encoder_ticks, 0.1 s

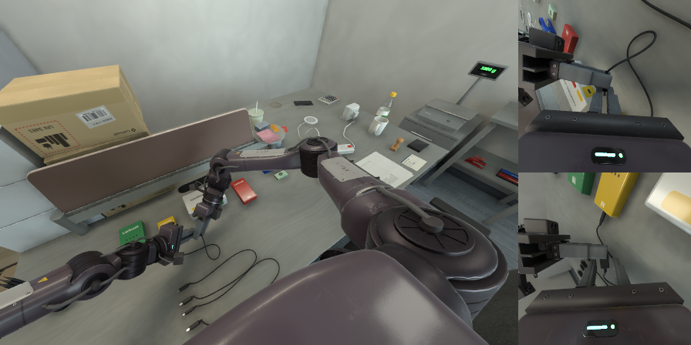R joints 68 30 -90 77 -60 28 100, 454 -3 66, -32 65 -69, 45 -54 -71, 29. L joints 84 45 -123 111 -9 -12 -3, 470 20 66, 34 -62 -70, -46 54 -70, 8. Torso joints 706. Base. Camera 123 -43 666, 57 -37 -74, -54 -84 0
2826,2394,1030,2927,1362,2366,3189,29,3006,2558,650,3306,1943,1911,2011,8,706,0,0,2048

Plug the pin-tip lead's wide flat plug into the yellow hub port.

2826,2394,1030,2927,1362,2366,3189,0,3006,2557,650,3306,1942,1912,2012,0,706,0,0,2048
